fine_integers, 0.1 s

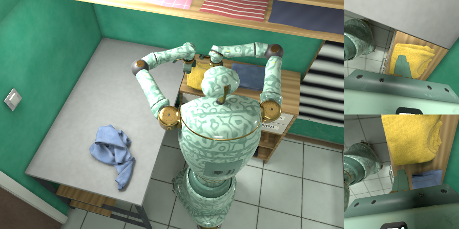R 482 -46 186, 15 -2 -99, 97 -21 15, 0. L 513 106 182, 14 -3 -99, 97 -21 14, 0. Base. Camera -633 245 1501, 54 -1 -84, -6 -100 -2
48181,-4563,18580,23576,18991,1524,0,51312,10583,18226,23645,18988,1363,0,0,0,0

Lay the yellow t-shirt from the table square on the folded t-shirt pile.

47001,-4480,16859,22844,18245,2548,2215,50238,10676,16600,22960,18194,2398,2052,-7,-6,0
